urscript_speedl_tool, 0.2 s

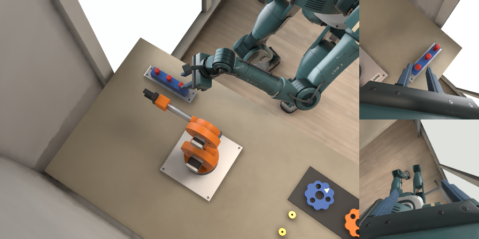R 138 1261 883, 0 100 0, -64 0 77, 110. L -49 1435 544, -59 81 1, 1 0 100, 36. Base. Camera 1548, -4 96 27, 100 5 0

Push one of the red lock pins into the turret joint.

speedl(in_tool([0.000, 0.000, 0.000, 0.00, 0.00, 0.00]), a=5) # right
rq_move(0) # right
speedl(in_tool([-0.003, -0.001, 0.014, 0.01, -0.01, -0.01]), a=5) # left
rq_move(171) # left
set_base([0.000, 0.000, 0.00])
